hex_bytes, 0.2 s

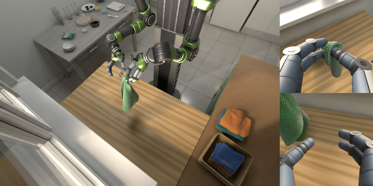R -217 760 630, -18 53 -83, -98 0 22, 44, tips 0 -31 146, 12 30 147, -12 30 147. L -105 615 474, -66 64 -41, -43 13 89, 0, tips 0 8 143, 12 -7 145, -12 -6 145. Base. Camera 1833, -6 85 53, 100 7 0

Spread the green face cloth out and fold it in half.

7E57FA8278358067CFA678008008008008008008008008007F57FF8147FE81B894FFF800800800800800800800800800800800800
